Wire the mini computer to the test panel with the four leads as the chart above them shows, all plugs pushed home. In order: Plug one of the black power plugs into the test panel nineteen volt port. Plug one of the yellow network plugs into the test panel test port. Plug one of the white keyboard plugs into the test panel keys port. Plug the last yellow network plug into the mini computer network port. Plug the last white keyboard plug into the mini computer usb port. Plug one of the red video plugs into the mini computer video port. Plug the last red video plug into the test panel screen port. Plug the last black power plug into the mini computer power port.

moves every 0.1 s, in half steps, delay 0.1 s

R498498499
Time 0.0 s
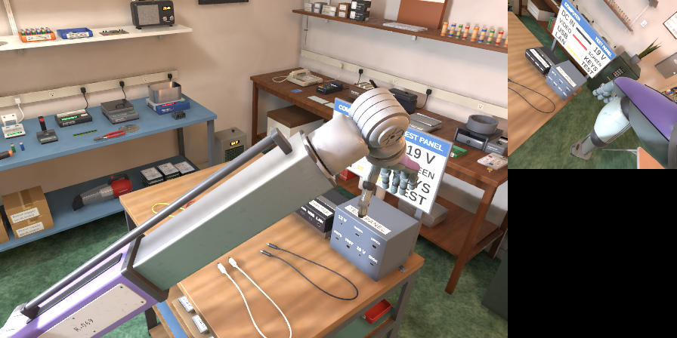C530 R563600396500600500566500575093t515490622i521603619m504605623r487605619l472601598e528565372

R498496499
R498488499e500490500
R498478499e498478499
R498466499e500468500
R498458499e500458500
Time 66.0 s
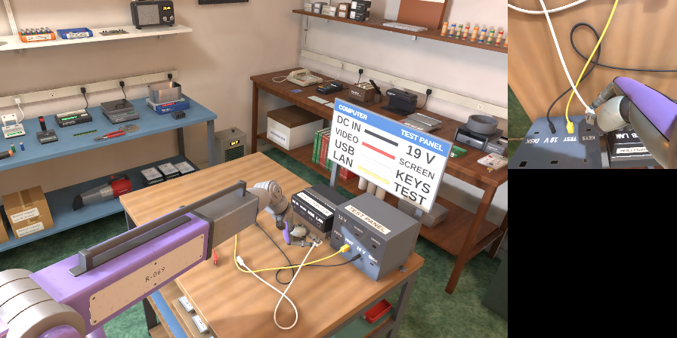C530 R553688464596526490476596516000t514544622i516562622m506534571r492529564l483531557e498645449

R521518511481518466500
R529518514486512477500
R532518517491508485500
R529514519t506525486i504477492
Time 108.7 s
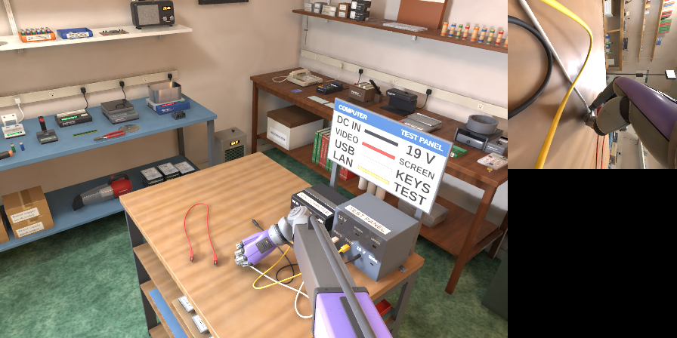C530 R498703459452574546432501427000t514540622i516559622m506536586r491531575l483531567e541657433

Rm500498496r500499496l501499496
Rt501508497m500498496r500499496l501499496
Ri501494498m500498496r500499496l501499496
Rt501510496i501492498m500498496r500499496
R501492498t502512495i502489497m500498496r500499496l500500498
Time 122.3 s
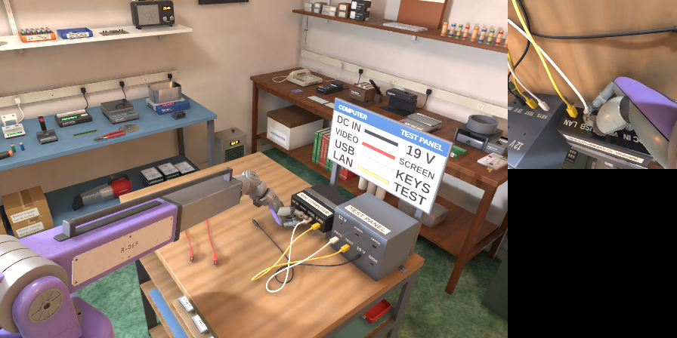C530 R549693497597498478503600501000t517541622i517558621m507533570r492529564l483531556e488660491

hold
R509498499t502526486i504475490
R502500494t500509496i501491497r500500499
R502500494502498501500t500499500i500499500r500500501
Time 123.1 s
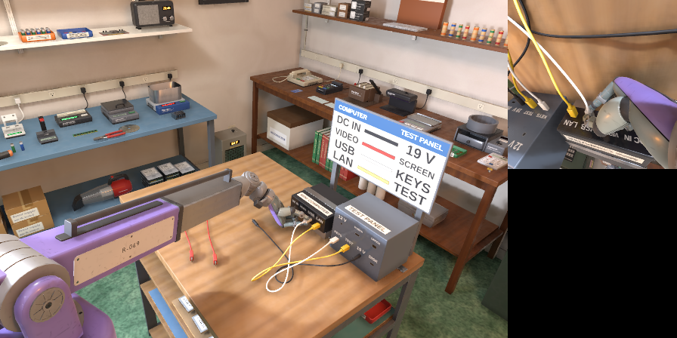C530 R549693497598497480503600502000t516539622i517561622m507533570r492529564l483531556e488660489

Rt500492500i499507501m500500505r500500503l500499504
Rt499490500i499508501m500501510r499501506l500500504
Rt499493500i499505500m500502511l500501507
Rt499497500i499500500m500502507l500500505
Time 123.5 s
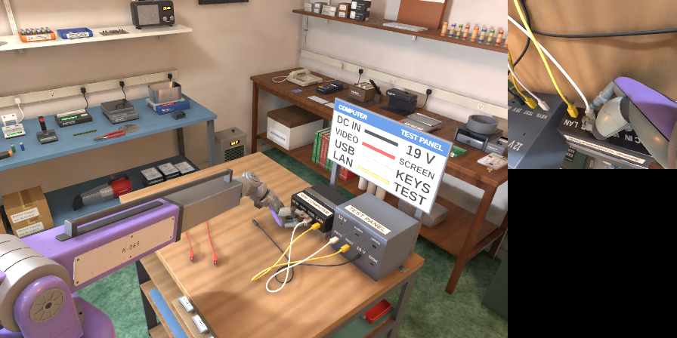C530 R550693497598497480503600502004t516531622i516567623m507533577r492529568l482531560e488660489

R496498498t499499500i499500500m500503505r500500506l500501508
R492498499i500499500m500501503r500500506
R484498498m500501505l500501506
R474498496r500501503l500501502
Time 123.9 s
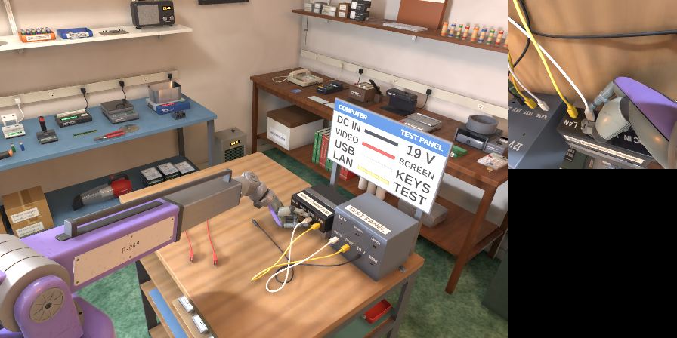C530 R548693497598498480503600502007t515529622i515567623m507536583r492530576l482531568e486660489

R464494494l500501502
R454486490l500501502
R447478482503504499500
R443474476509508495500
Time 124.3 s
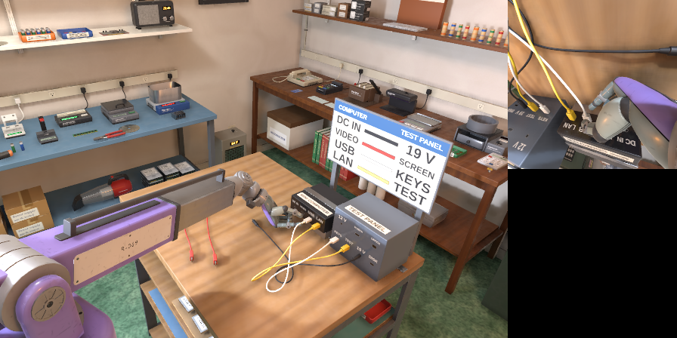C530 R541692496598497480503600502007t515529622i516566623m507536586r492531578l482532570e478658487

R442474472518518492500
R441478469531528489500
R441482469541538485500
R441490471547544481500
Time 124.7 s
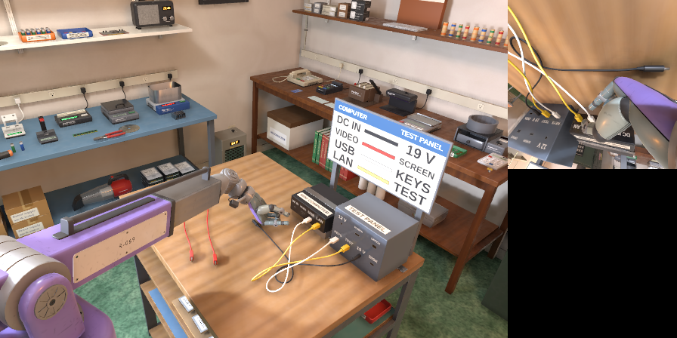C530 R529687490594496466510598517007t515529622i516566623m507536587r492531578l482532570e468654484

R440494473550546479500
R441496471552548478500
R441494471554550479500
R443492470554550479500
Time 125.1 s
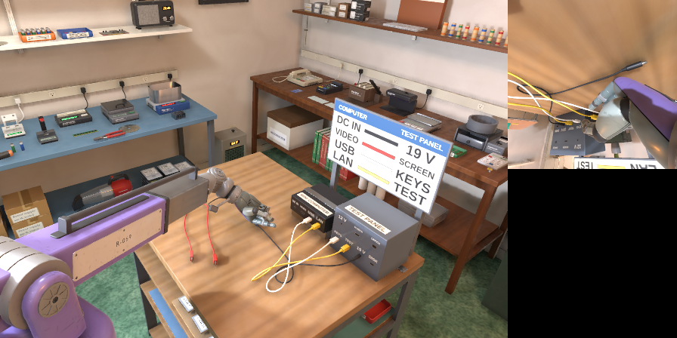C530 R516686483578501438532585542007t515529622i516566623m507536587r492531578l482532570e460653483

R443494470552550478500
R441494469552548478500
R441496469552548478500
R442496467554550479500
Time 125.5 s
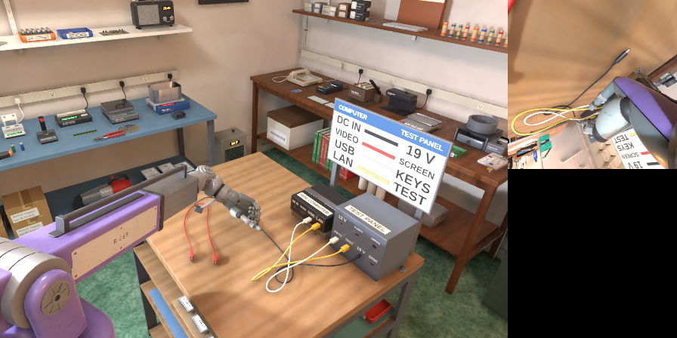C530 R504686477555518419559560554007t515529622i516566623m507536587r492531578l482532570e452651480

R442498467554550479500
R443498465554550479500
R443498465552548480500
R444498464552548480500
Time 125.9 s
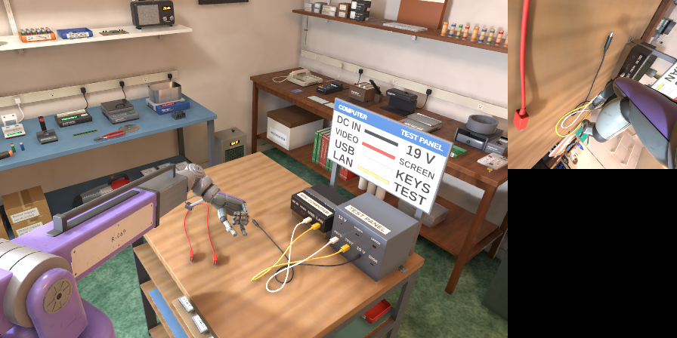C530 R493687471534540415581534549007t515529622i516566623m507536587r492531578l482532570e447648476

R445502464550546479500
R449508466546544482500
R458516472538536486500
R470522479526526489500
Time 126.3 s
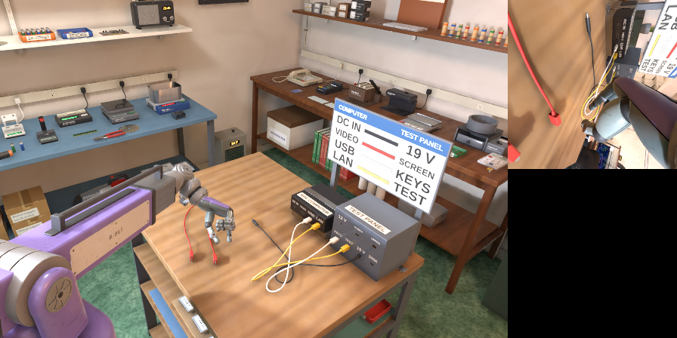C530 R481688465516565426596508528007t515529622i516566623m507536587r492531578l482532570e441645468

R481524488516516494500
R492520494507508499500
R499514497
hold
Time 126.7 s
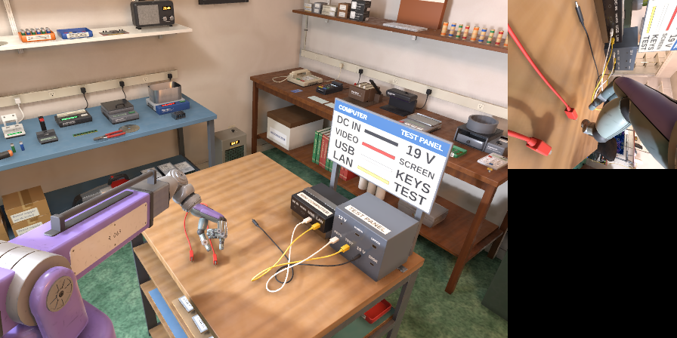C530 R477693462511574433599500516007t515529622i516566623m507536587r492531578l482532570e438647465

R501502498
hold
hold
R498512499503498499500
R494526500
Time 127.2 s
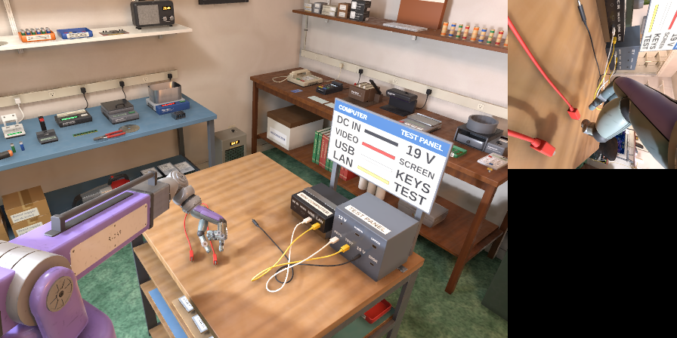C530 R477694462510574433599501516007t515529622i516566623m507536587r492531578l482532570e437648465

R494536500
R496536498
R499530497
R501518498
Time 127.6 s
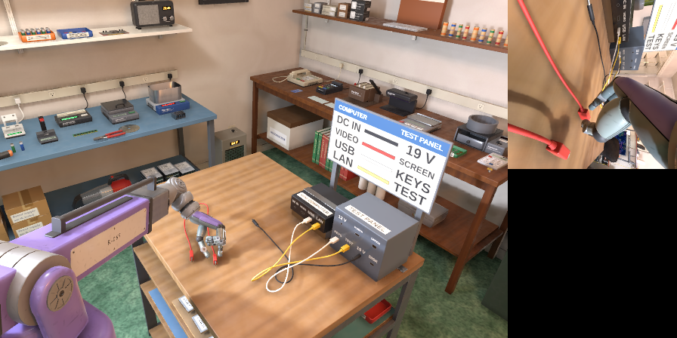C530 R475701462511574434599500516007t515529622i516566623m507536587r492531578l482532570e437654465

hold
hold
hold
Rt500503500i500498500
Rt500505500i500497499
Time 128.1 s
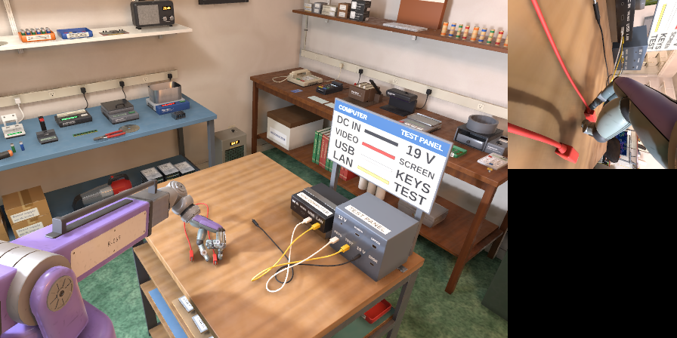C530 R476703462511574434599500516006t515529622i516566623m507536587r492531578l482532570e437655465

hold
Rt500504500i500498500
Rt500504500i500502501
hold
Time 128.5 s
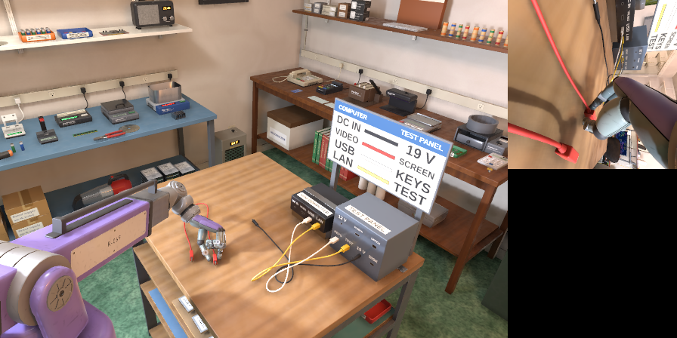C530 R476703462511574434599500516000t515535622i516564622m507536587r492531578l482532570e437655465

Rt500504500i500499500
Rt500504500i500496499
Rt500504500i500495499
Rt500504500
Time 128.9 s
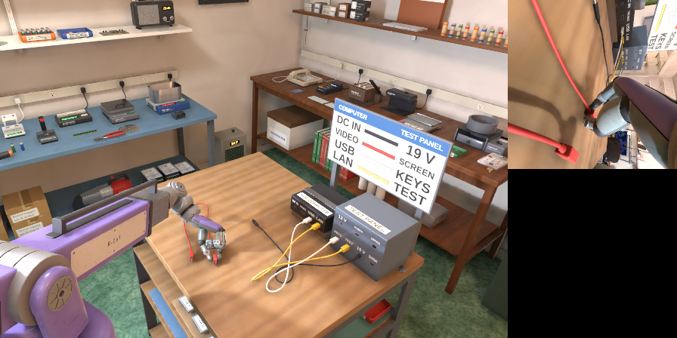C530 R476703462511574434599500516000t515538622i516562622m507536587r492531578l482532570e437655465

Rt501503498i500502500
R501500498t501509496i500496499m500499497r500499497l501499498
Rt502514493i502489497m500498496r500499496l502499496
Rt501510496i502489498m500498496r500499496
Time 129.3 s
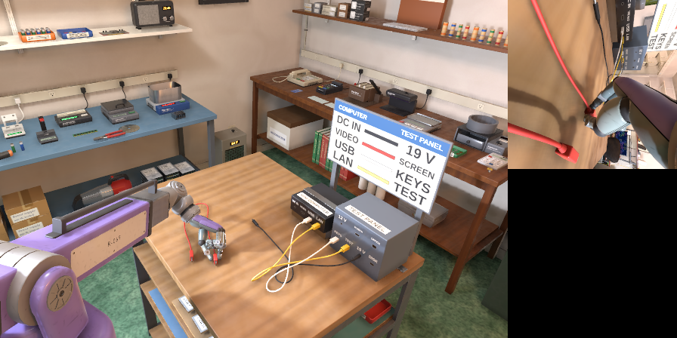C530 R476703462511574434599500516000t515540621i516563622m507536586r492531577l482532569e437655465

Rt500504498i501495499m500498496r500499496l502499496
Rt500504499m500498496r500499496l501499496
Ri500496499m500498496r500499496l501499496
Rt500508498i500494499m500498496r500499496l501499496
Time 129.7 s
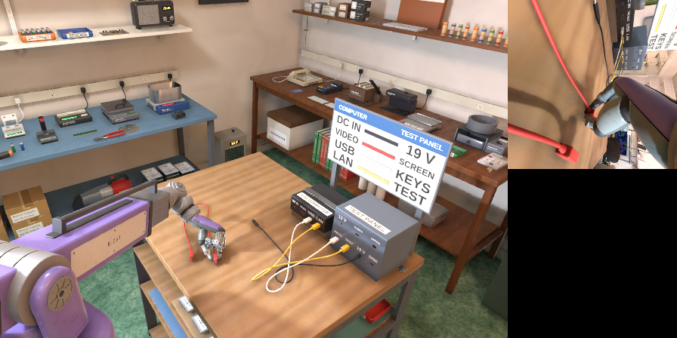C530 R476703462511574434599500516000t515539621i516562622m506534582r492529572l483530563e437655465

Rm500499496r500499496l501500497
Rt501509498i501493499m500499496r500499496
Rm500499496r500500496l500501499
Rm500499496l500501499
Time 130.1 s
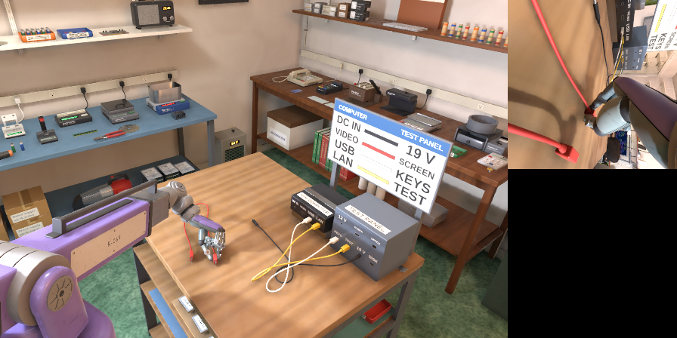C530 R475703463511574434599500516000t515540622i516561622m506534579r492528569l484530560e437655465

hold
Rm501499496r500500497l500500499
Rt501510496i501492498m501499496
Rm500499496r500500497
Rm500499496r500500497l501500499
Ri501491498m500500496l501500500
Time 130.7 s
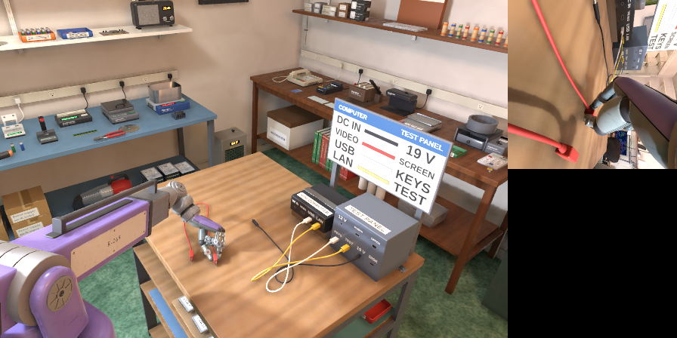C530 R475703462511574434599500516000t515540622i516562622m507533574r492528565l483531558e437655465

R503492499t502512495i502488497
R503484499m500500498
R504472500497496501500i502487497
R507464503495492502500t501512495
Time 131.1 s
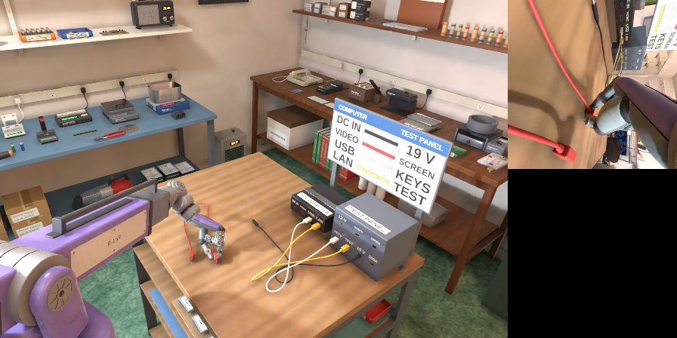C530 R476701463511574434599500517000t515541622i516562622m507533571r492528565l483531557e437653465

R516460509487486505500
R522464514477480508500t501513495
R531472519469472513500t502515494i502487497
R536480522463466515500t502518492i502485495
